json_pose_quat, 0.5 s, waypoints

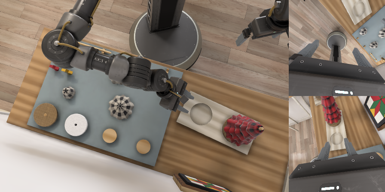R 589 -139 244, 41 56 -72, 80 -60 0, 46. L 447 100 409, 0 0 -100, 0 -100 0, 110. Base. Camera 667 -325 1182, -15 4 -99, 23 97 0
{"right": {"position": [0.589, -0.139, 0.244], "rotation": [0.169, -0.829, -0.417, -0.332], "gripper": 0.046}, "left": {"position": [0.447, 0.100, 0.409], "rotation": [0.000, 1.000, 0.000, 0.000], "gripper": 0.110}, "base": [0.000, 0.000, 0.000]}

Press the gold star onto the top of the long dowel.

{"right": {"position": [0.485, -0.306, 0.198], "rotation": [0.169, -0.824, -0.435, -0.320]}, "left": {"position": [0.446, 0.100, 0.409]}}
